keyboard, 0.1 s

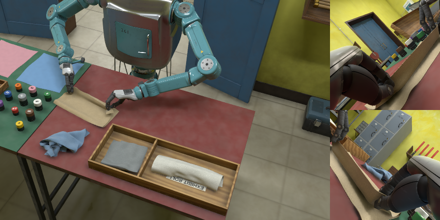R -387 1239 1355, 13 77 -62, 14 -63 -76, 0, tips 13 39 126, 19 49 125, 5 49 126. L -186 1238 1248, -59 78 -21, 74 63 26, 0, tips 15 -46 122, 20 -53 125, 4 -55 125. Base. Camera 2025, 4 70 71, 100 -6 0

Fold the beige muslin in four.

R> d1 f1 w2 k1 L> d1 w2 q2
